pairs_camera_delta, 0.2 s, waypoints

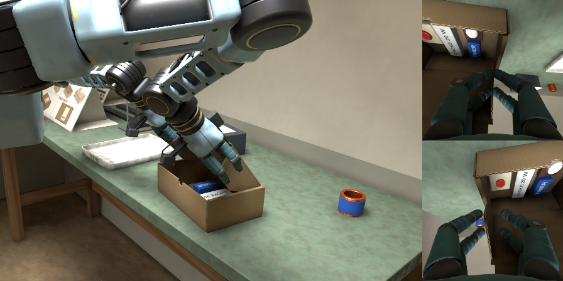R 31 57 845, 50 65 57, -46 -36 81, 29, tips 19 -24 130, 19 21 131, -19 21 131, -19 -22 131. L -75 -1 1004, 50 65 57, -60 -21 77, 0, tips 18 7 130, 19 -6 131, -19 -7 131, -19 6 130. Base. Camera 454, 4 -95 -32

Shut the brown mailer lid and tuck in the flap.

R: position x=+0 y=+0 z=+0 grip=-3 thumb thumb_x=+0 thumb_y=+2 thumb_z=+0 index index_x=+0 index_y=+0 index_z=+0 middle middle_x=+0 middle_y=+0 middle_z=+0 ring ring_x=+0 ring_y=+0 ring_z=+0 | L: position x=+0 y=+0 z=+0 thumb thumb_x=+0 thumb_y=-13 thumb_z=-7 index index_x=+0 index_y=+21 index_z=-12 middle middle_x=+0 middle_y=+21 middle_z=-12 ring ring_x=+0 ring_y=-20 ring_z=-11 | base forward=+0 left=+0 turn_left=+0.0
